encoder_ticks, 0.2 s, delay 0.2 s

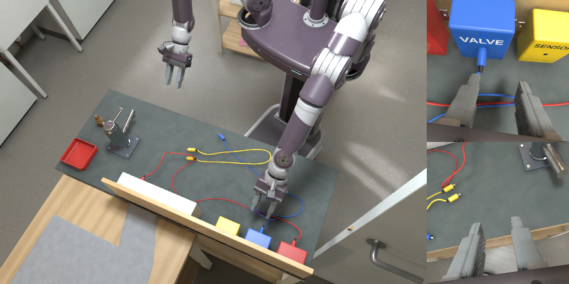R joints 28 30 6 138 131 36 8, 434 -276 186, 62 17 -77, 25 -97 -1, 34. L joints 7 17 85 40 100 -2 83, 581 258 90, 60 11 -79, 18 -98 0, 45. Torso joints 803. Base. Camera 828 396 1163, -28 -36 -89, -66 75 -9
2368,2388,2112,3619,3540,2454,2139,34,2122,2245,3013,2502,3183,2020,2998,45,803,0,0,2048

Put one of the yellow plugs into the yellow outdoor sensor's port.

2368,2387,2112,3620,3540,2454,2139,34,2043,2282,2907,2614,3141,2083,2955,45,803,0,0,2048
